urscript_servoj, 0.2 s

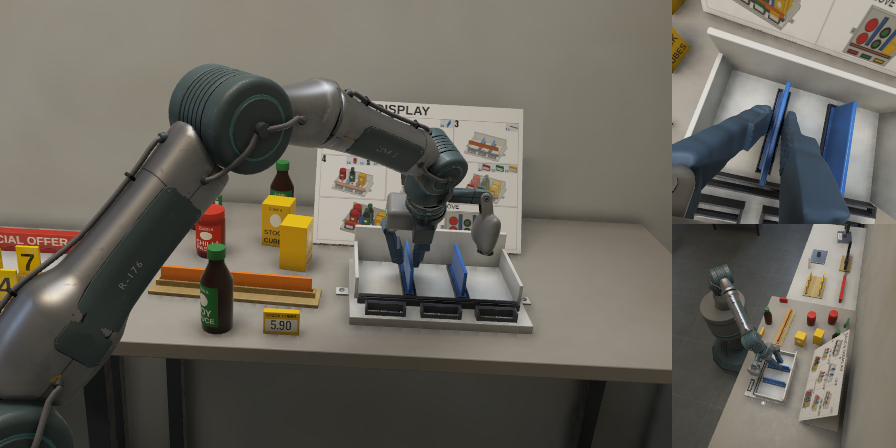R joints 79 39 74 29 49 117, 265 -701 62, 43 -26 -86, -52 -85 -1, 17. Torso joints 22. Base. Camera -615 10 581, 78 -49 -38, -51 -86 5
servoj([1.3731, 0.6784, 1.2928, 0.5127, 0.8620, 2.0424])
rq_move(207)
set_torso([0.022])
set_base([0.000, 0.000, 0.0000])

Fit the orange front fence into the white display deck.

servoj([1.3585, 0.6481, 1.2539, 0.4413, 0.9175, 2.1061])
set_base([0.000, 0.000, 0.0004])
